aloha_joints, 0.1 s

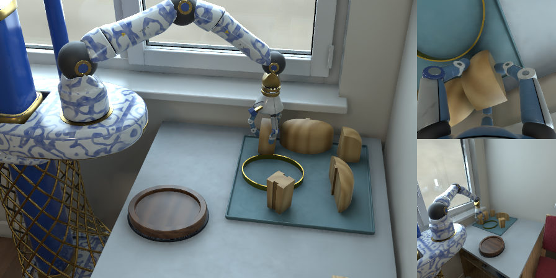R joints -38 68 -30 68 30 56 -114, 586 197 70, -5 -9 -99, -49 87 -5, 57, tips 0 -42 146, 21 12 145, -37 24 146. Torso joints 580. Base. Camera 703 -1321 1112, -16 80 -57, 98 18 -2
[-0.661, 1.193, -0.515, 1.190, 0.517, 0.969, -1.982, 0.40, 0.000, -0.042, 0.146, 0.021, 0.012, 0.145, -0.037, 0.024, 0.146, 0.580, 0.000, 0.000, 0.000]

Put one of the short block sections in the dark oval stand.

[-0.661, 1.191, -0.516, 1.189, 0.516, 0.973, -1.982, 0.30, 0.000, -0.021, 0.141, 0.003, 0.002, 0.135, -0.012, 0.006, 0.138, 0.580, 0.000, 0.000, 0.000]
